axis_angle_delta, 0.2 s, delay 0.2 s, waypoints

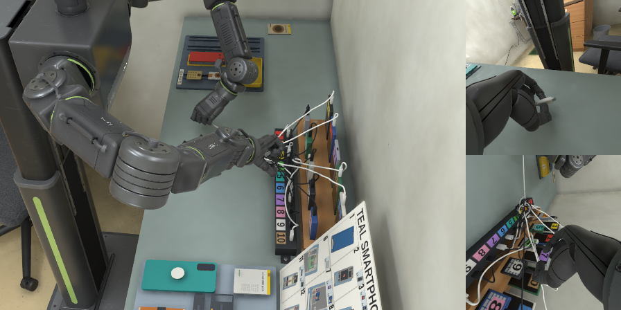R 506 -99 183, 67 -2 -74, 3 100 0, 9, tips 14 24 90, 15 55 91, 5 36 63, -8 34 56, -18 33 50. L 275 207 37, -26 22 -94, 64 77 0, 0, tips 13 -31 90, 16 -44 91, 5 -38 53, -8 -36 47, -18 -35 43. Base. Camera 492 -991 1109, -7 70 -71, 99 11 0

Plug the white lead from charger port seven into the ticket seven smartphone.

right position: 0.0 0.0 0.0; rotation: -0.18 -0.98 0.05 0.5; gripper: 0.9; thumb: 0.0 0.0 0.1; index: -0.1 0.1 0.1; middle: 0.0 0.0 0.0; ring: 0.0 0.0 -0.1; little: 0.1 0.0 -0.1
left position: 2.4 -2.1 -0.5; rotation: -0.65 -0.60 -0.47 0.6; gripper: 0.0; thumb: 0.3 -1.3 -0.7; index: 0.2 1.2 -0.8; middle: 0.0 0.0 0.0; ring: 0.0 0.0 0.0; little: 0.0 0.0 0.1
base: 0.0 0.1 0.0
